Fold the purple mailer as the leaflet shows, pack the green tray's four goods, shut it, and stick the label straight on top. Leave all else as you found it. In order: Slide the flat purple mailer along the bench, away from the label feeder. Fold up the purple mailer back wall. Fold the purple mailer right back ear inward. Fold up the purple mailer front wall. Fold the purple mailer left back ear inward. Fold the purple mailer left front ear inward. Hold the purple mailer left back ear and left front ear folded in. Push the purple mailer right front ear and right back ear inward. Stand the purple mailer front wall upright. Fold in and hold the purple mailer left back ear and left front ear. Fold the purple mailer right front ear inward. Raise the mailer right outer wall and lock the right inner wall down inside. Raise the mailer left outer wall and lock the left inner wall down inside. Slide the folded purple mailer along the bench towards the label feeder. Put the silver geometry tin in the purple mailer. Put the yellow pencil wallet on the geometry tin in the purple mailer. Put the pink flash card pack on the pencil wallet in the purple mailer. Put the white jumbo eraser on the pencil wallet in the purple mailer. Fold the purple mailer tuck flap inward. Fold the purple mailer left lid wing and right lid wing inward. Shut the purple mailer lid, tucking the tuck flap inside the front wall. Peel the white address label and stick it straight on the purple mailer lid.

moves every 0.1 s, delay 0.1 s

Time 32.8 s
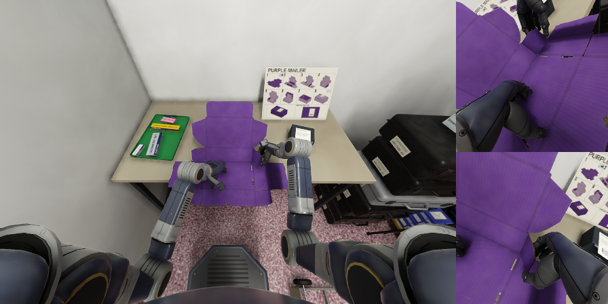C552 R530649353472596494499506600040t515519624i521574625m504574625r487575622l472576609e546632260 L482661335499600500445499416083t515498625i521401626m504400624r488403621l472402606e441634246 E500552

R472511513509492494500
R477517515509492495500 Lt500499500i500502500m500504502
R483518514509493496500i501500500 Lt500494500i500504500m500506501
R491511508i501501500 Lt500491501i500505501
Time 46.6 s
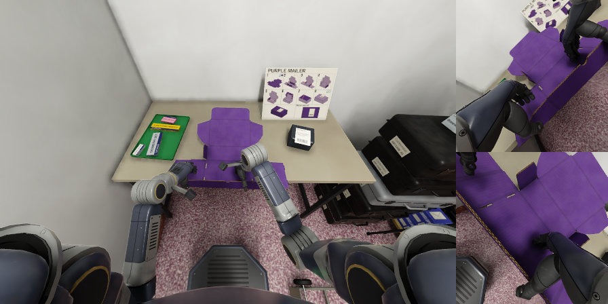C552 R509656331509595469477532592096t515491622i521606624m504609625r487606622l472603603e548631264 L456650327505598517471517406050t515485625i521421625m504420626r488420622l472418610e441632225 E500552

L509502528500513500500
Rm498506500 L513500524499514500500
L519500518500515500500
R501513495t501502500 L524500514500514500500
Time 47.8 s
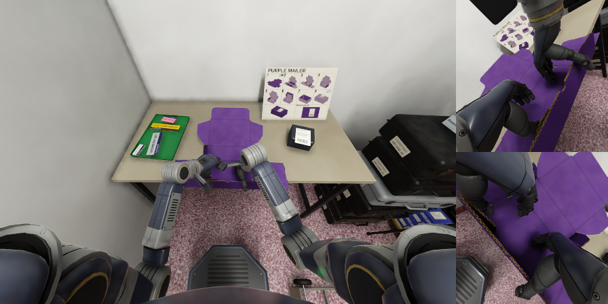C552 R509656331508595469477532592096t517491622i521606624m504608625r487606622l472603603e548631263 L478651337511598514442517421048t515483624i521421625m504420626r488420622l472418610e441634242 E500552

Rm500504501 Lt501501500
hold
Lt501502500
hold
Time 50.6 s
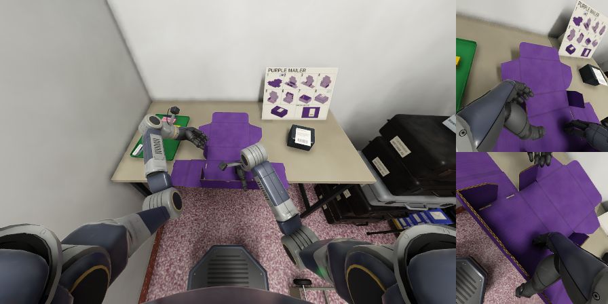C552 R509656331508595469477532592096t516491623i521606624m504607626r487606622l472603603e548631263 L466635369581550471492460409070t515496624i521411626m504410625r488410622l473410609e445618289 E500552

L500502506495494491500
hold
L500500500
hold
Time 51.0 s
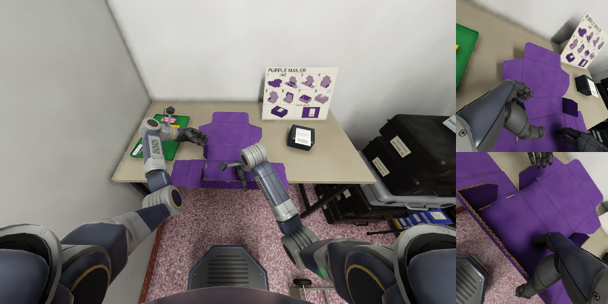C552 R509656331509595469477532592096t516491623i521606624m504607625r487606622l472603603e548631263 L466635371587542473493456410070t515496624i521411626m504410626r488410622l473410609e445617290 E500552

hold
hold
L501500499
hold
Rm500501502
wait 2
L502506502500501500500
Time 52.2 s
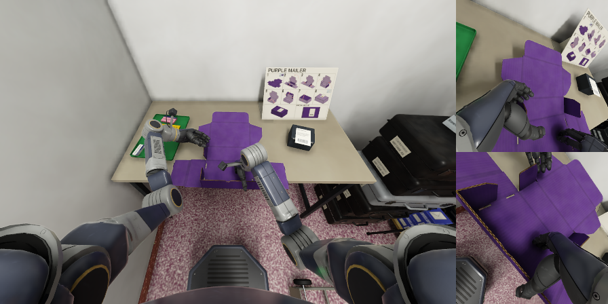C552 R509656331509595469477532592096t515491623i521606624m504606625r487606622l472603603e549631263 L468639372586542472493456410070t515496624i521411626m504410626r488410622l473410609e446618289 E500552

L512504495
Rm500502501 L507502493
L502499490
L500497486502501499500r498503500
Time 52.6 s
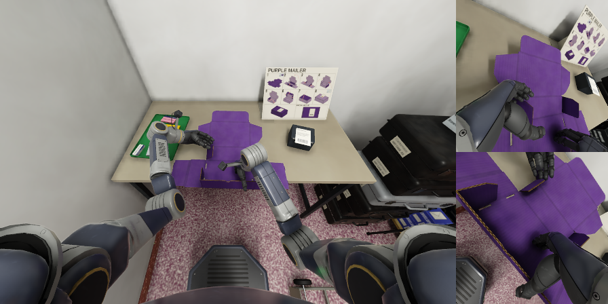C552 R509656331508595469477532592096t516491623i521606624m504606625r487606622l472603603e548631263 L472639370586543473493457410070t515496624i521411626m504410626r489408621l473410609e447620286 E500552

L500496483505500498500
L498497481507499495500r497505501
L497499479509498492500
L496502478511497490500r496505501
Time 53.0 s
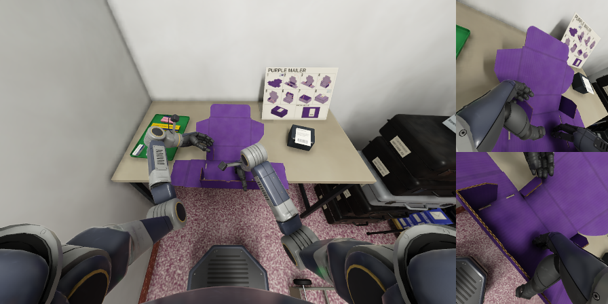C552 R509656331508595469477532592096t516491623i521606624m504607625r487606622l472603603e548631263 L472636364589541478491467406070t515496624i521411626m504410626r489408621l473410609e448625277 E500552

L496504478511498489500r496505500
L496506478511498489500r496505500
L496507479510499489500r496505500
L496509479510499489500
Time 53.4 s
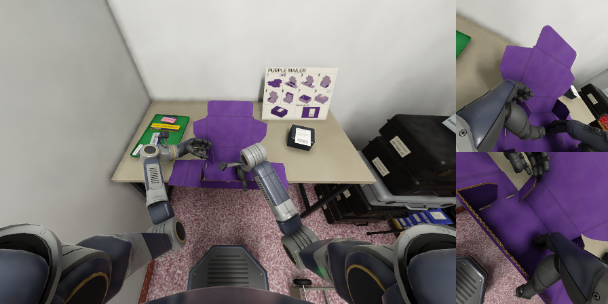C552 R509656331508595469477532592096t516491623i521606624m504607625r487606622l472603603e548631263 L470636355595529488491488401070t515496624i521411626m504410626r489410621l473410609e448631264 E500552

L497510480511499488500r496503501
L497512480511500489500r496502501
Rm500501501 L496512482510501490500
L497512487510501493500r496501500
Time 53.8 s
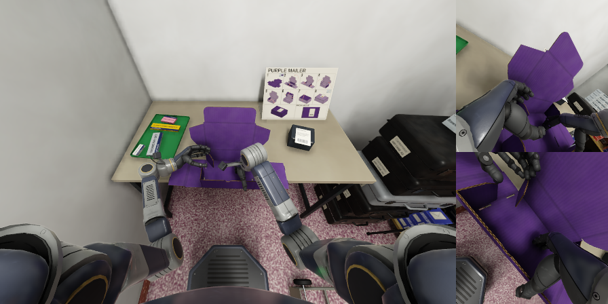C552 R509656331509595469477532592096t516491623i521606624m504607625r487606622l472603603e548631263 L469639348599515492491507401070t515496624i521411626m504410626r487412622l473410609e448633256 E500552

L499511493510500496500
L499511496510500498500r497500500
L499511496509500499500r497499500
L499513498505500500500
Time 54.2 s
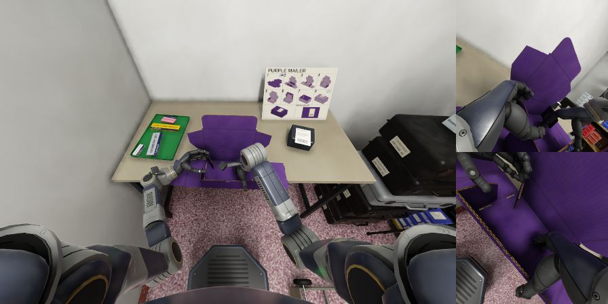C552 R509656331509595469477532592096t516491623i521606624m504607625r487606622l472603603e548631264 L468642345599510494492525404070t515496624i521411626m504410626r487412622l473410609e447633256 E500552

Rm500500501 L500515499r497499500
L500514500t496503500
Lt492505500r494500500
Lt490506499r494501500
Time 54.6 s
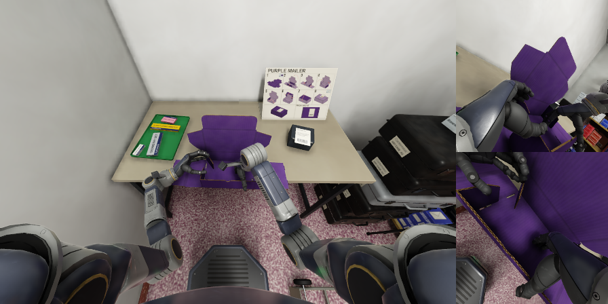C552 R509656331508595469477532592096t516491623i521606624m504608625r487606622l472603603e548631264 L468643344599509494491530405066t522492625i521411626m504410626r490410622l473410609e447633257 E500552

Rm500499502 Lt488506499
Lt487507498r493501500
Rm500499502 L500513500t486508498
Rm500499502 Lt485509498r493502500
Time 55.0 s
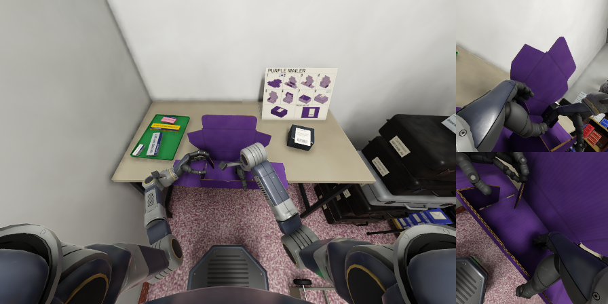C552 R509656331508595469477532592096t516492623i521606624m504607625r487606622l472603603e548631264 L468643345599509494491530405066t521492625i521411626m504410626r490409622l473410609e447632257 E500552

Lt484509497
Rm500498501 Lt483510497r492502500
Rt500499500 Lt482511497r492502500
Lt481512497r491503499
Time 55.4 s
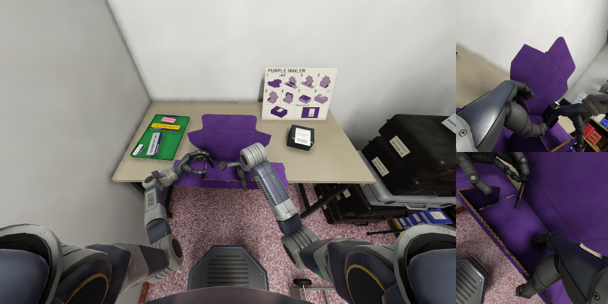C552 R509656331508595469477532592096t516491623i521606624m504607625r487606622l472603603e548631264 L468643345599509494491530405066t520492625i521411626m504410626r490409622l473410609e447632257 E500552

Rt500501500m500498502 L500515499t480513496
Lt480513496r491503500
Rt500500501 Lt482513496r492502500
Rt500497501m500497502 L499516498t493503499i500502500m500501499r497500501
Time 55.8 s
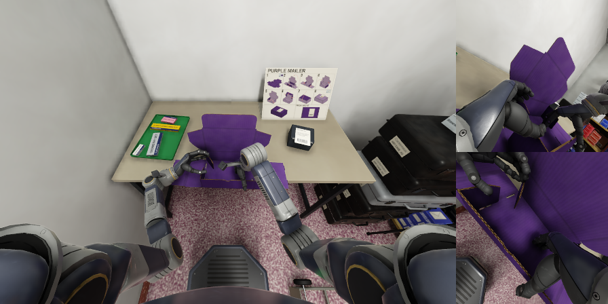C552 R509656332508595469477532592096t516491623i521606624m504607625r487606622l472603603e548631264 L468642345599509494491530405067t518493625i521411626m504410626r489411621l473410609e447632258 E500552

L499515498t496494500i500505500m500503499r498500500
Rt500499500 Lt497489499i499508500m500504499r498500500
L500512500t495493499i500504500m500503500
Rm500496502 L500512501t494497499i500501500
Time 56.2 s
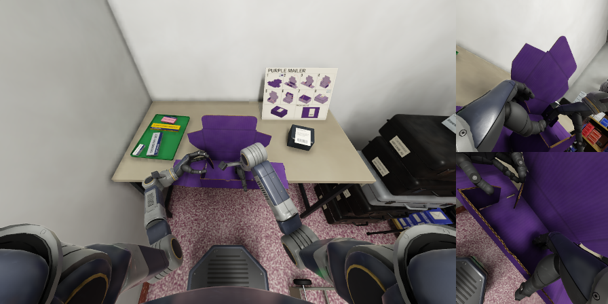C552 R509656332509595469477532592096t515486623i521606624m504608625r487606622l472603603e548631264 L468644344599510494491529405053t522483624i521418626m505413625r492409621l473410609e447633257 E500552

L501512502t494503500i500497500m499500500
L501513502t493506500i500496500m499499500
Rt500502501 Lt493507500
Rm500495502 L501514501t492507500i500498500r496501501
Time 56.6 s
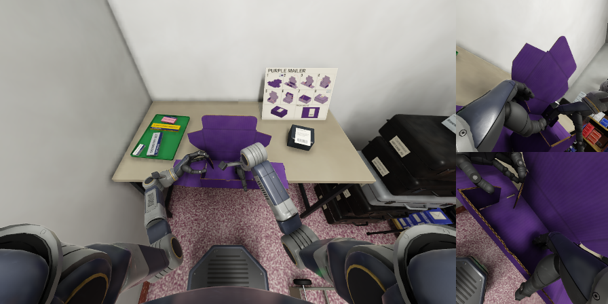C552 R509656332508595469477532592096t515487623i521606624m504608625r487606622l472603603e548631264 L468644344599509493491530405055t523484624i521414626m505413625r493409621l473410609e447632258 E500552

L501513502497499501500t492508500i500498500m499498500l500498499
Rt501503501 L500512503t491511500i500496500m499497500r495500500l500497499
L500512503t491513500i500495500m498496501r495500500l500496499
Rm500495502 Lt490512500i500496500
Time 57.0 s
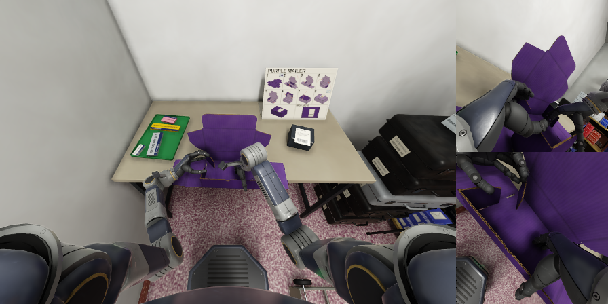C552 R509656332508595469477532592096t515488623i521606624m504607625r487606622l472603603e548631264 L468644345599509494491530405064t525489625i521410626m506410625r494405621l473409608e447632259 E500552

Rm500494502 Lt489512499m498498500r494502501
Lt487513499r493504501
Lt485514498r492505501
L500514499t483514498r491506500
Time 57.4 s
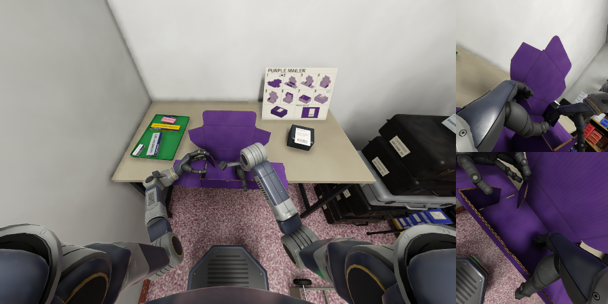C552 R509656331508595469477532592096t515488623i521606624m504607625r487606622l472603603e548631264 L468644346599509494491530405070t525493625i521408626m506407625r494403621l473408608e447632259 E500552

L500515498t482514497r491507500
Lt480514496r491508500
Lt478514496r490509501
Rm500494502 Lt477515495
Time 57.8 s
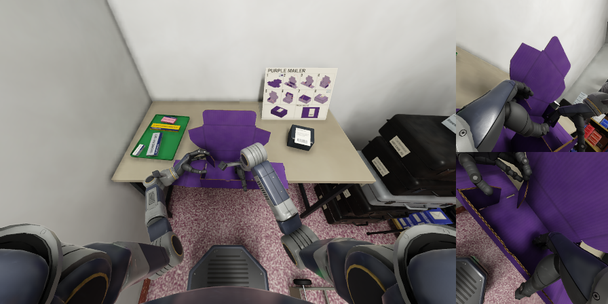C552 R509656331508595469477532592096t515488623i521606624m504607625r487606622l472603603e548631264 L468644346599509494491531405071t524494625i521408626m505408625r492405621l473408608e447632259 E500552

Rt500502500 Lt476516495r490509501
Rt500503500 Lt486506498m499501500r493505501
Lt492498500i500503500m500502500r495502500
L499517497t493492500i500506500m500504500r496502500
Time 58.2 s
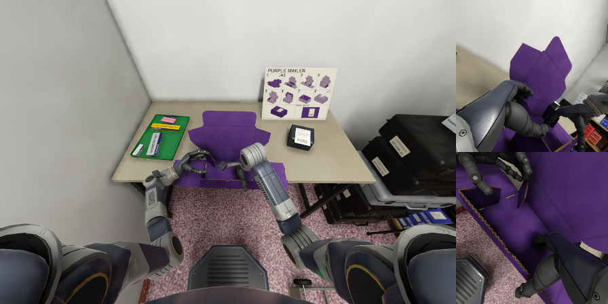C552 R509656332508595469477532592096t516491623i521606624m504607625r487606622l472603603e548631264 L468644346599509494491530405068t524492625i521409626m505408625r493405621l473408608e447632259 E500552

Rt500498500
Rt500497500 L500513500t491499499i500501500m499502500
L500513501t490504499i500498500
Rm500493502 L500514502t490506500i500497500m498500500
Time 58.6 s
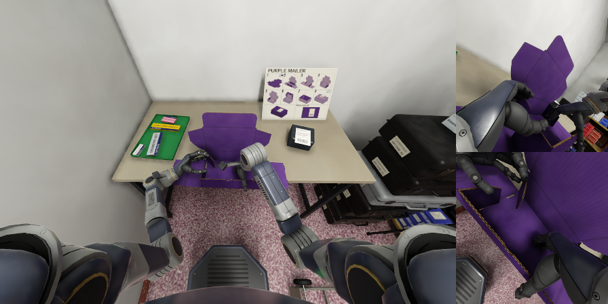C552 R509656332508595469477532592096t515487623i521606624m504607625r487606622l472603603e548631264 L468644345599509493491530405061t526487625i521413626m506409625r494404621l473408608e447632259 E500552

Rt500501500 Lt489508500i500497500
L500515501t489508500m498500500
hold
Rm500495503 Lt488508500i500499500
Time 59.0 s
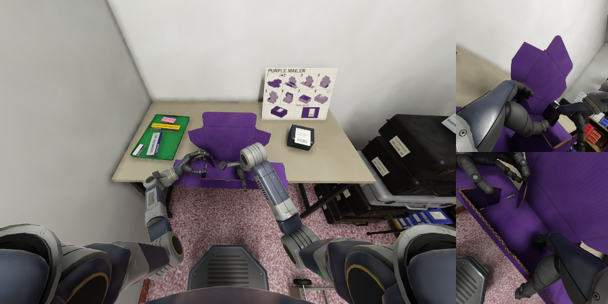C552 R509656332508595469477532592096t515488623i521606624m504605625r487606622l472603603e548631264 L468644345599509493491531405065t527489625i521410626m506409625r495404621l473408608e447632259 E500552

hold
Lm498500500
Lt488507499i500499500
Rm500496502
Rm500497501
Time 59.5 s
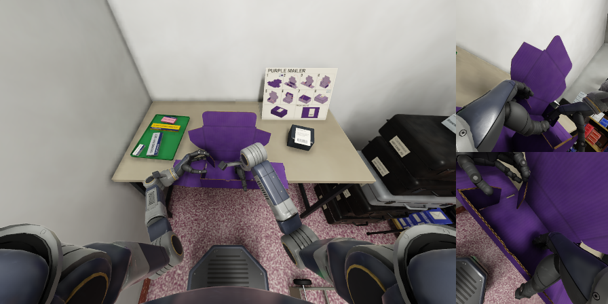C552 R509656332508595469477532592096t515488623i521606624m504605626r487606622l472603603e548631264 L468644345599509493491531405066t527490625i521409626m506408625r495404621l473408608e447632259 E500552

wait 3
Rm500498501
R503510495494496499500
R504506496496490500500m500498502
R505502498498485501500
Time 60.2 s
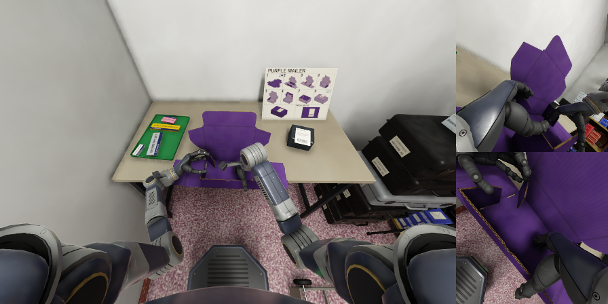C552 R509656331510595470474532591096t515488623i521606624m504606625r487606622l472603603e549631264 L468644345599509493491531405067t527490625i521409626m506408625r495403621l473408608e447632259 E500552

R505499500500484501500
R509495499504487503500t500503501i500496501m501495500r500496500l500499501
R516491494510493506500m500498498
R521490491514497508500t500507501i500493501r500496500l500496502
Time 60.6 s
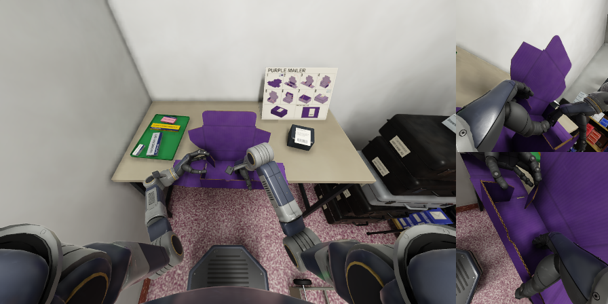C552 R513654331512597478455525586096t515490623i521603625m504601627r487604622l472602603e550633257 L468644345599509493491531405067t527491625i521409626m506408625r495403621l473408608e447632259 E500552

R521492492516499509500m500498499r500496500l500498501
R520495494516499509500t500507501i500494501m500495500l500494503
R519496494516499509500t499505500i500496500m500495500r500496500
R519497494516499509500t500506500i500495500m500495500r500490500l500493503
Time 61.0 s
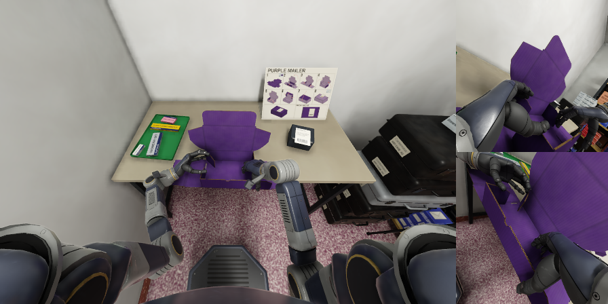C552 R521650328498600502452497587085t515497624i521596626m504598625r487599622l472598606e546634235 L468644345599509493491531405067t527491625i521409626m506408625r495403621l473408608e447632259 E500552

R520498493516499509500t500505500m500495500l500497501
R516499495512499506500t500504500i500496500m500495500r500496500l500497501
R508501498506500502500i500499500m500499500r500499500
Rt500509500i500496500m500499500
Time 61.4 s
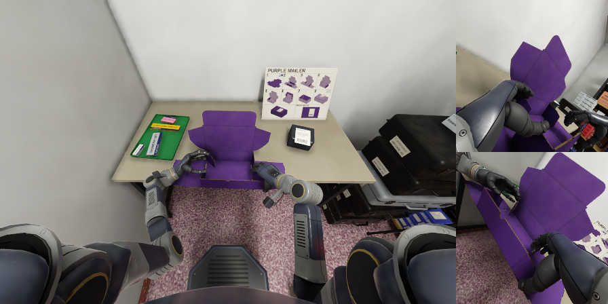C552 R528649326487597522452474584073t515503624i521591626m504592625r487591622l472592608e540631223 L468644345599509493491531405067t527490625i521409626m506408625r495403621l473408608e447632259 E500552

Rt500501500i500499500m500498500
Rl501499500
hold
Rl500499501
R498501502l500499501
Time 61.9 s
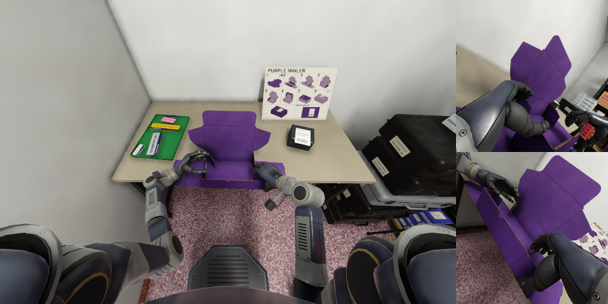C552 R529649326488597523452474584070t515505624i521589626m504590625r487590622l473591608e540631222 L468644345599509493491531405067t527490625i521409626m506408625r495403621l473408608e447632259 E500552

hold
Rl500501500
hold
hold
R499501516500498500500
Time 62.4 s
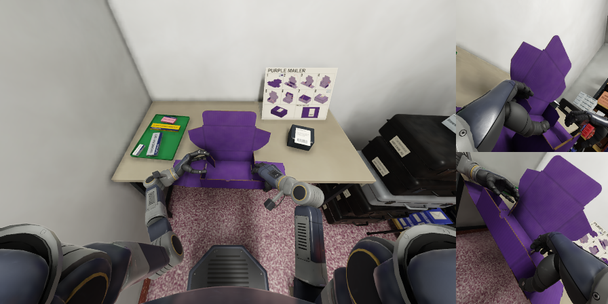C552 R528649326488597523452474584070t515505624i521589626m504590625r487590622l473590609e540631223 L468644345599509493491531405067t527490625i521409626m506408625r495403621l473408608e447632259 E500552

R498501530500496501500
R491500533501495501500
R483499529503495502500
R474498520507495505500
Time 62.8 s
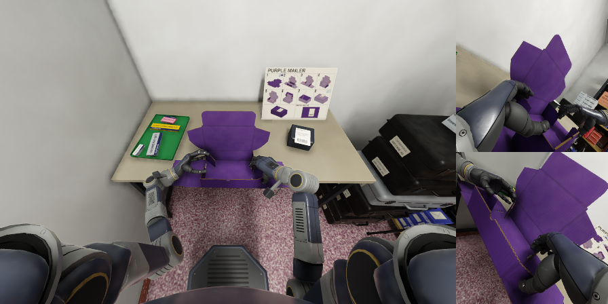C552 R525649338484596524447472580073t513501624i521589626m505589625r487588622l473590609e545634236 L468645345599509494492531405068t528491625i521409626m506407625r495401620l473408608e447632259 E500552

R468497511509496506500t503504501
R466497500510498507500t505505501r501503499
R467497492510499508500m499500500r501503499
R475499492507500506500t509512502i500497500m500498500r500495500l500496500 L501515497t486507500
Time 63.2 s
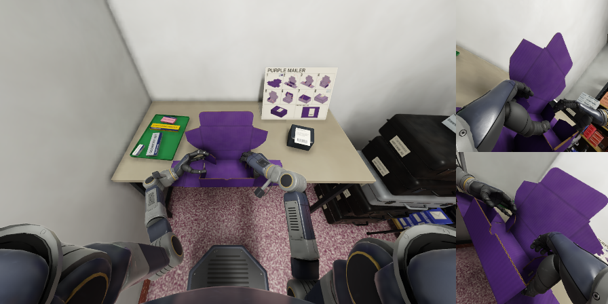C552 R512647340475590536447456573078t506497623i521589626m504590625r488590621l473590609e544633231 L467646345599510494492528404068t533492624i521409626m505408625r489405621l473408608e447632258 E500552

Rt509522502i500492500m500496500 Lt484508500m499500500
Rt506530499i500486500m500493499r500501500l500501500 L500507499t483509499
Rt503499500i500503500m500502500r500504500l499507498 L500507498t482510499l499498499
Rt502488499i500508500 L500507498t480511498
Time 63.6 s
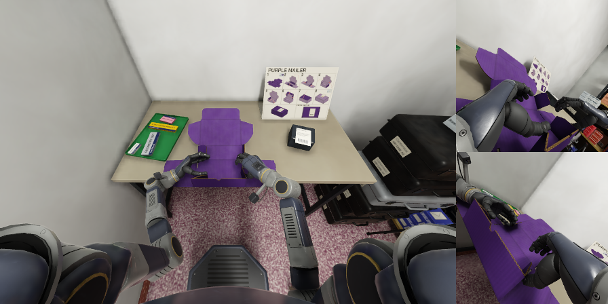C552 R510647339473588538448453572049t514518625i521580626m504585625r488589622l473588610e544632227 L468649344599510494491526404074t519497625i521409626m504408625r488407621l473408608e447632257 E500552

Rt502482499 L499505499t491504499i500499500
Rt502489499 L499504499t499500500
L500503499t502499501
L500502499t503498501
